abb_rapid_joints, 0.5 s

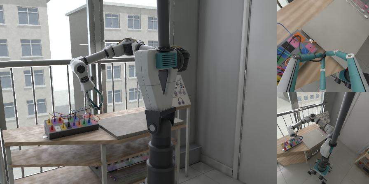R joints 106 8 -113 81 -85 94 72, 525 -28 168, 5 -42 -90, -100 4 -7, 7, tips 0 -7 198, 14 8 200, -6 3 199. Torso joints 344. Base. Camera -628 870 533, 65 -74 -18, -75 -66 -1
MoveAbsJ [105.8,8.1,-113.3,81.3,-85.0,93.9,72.2], vmax, fine, tool0;
g_MoveTo 7.1;
Set_thumb [0.0,-7.0,198.3];
Set_index [14.2,8.4,199.5];
Set_middle [-5.6,3.0,198.5];
Set_torso [344.2];
Set_base [0.0,0.0,0.0];

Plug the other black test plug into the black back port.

MoveAbsJ [108.5,18.1,-107.8,92.1,-95.4,81.1,86.0], vmax, fine, tool0;
g_MoveTo 0.0;
Set_thumb [0.0,0.5,196.2];
Set_index [0.3,0.2,194.2];
Set_middle [5.4,-3.5,193.6];
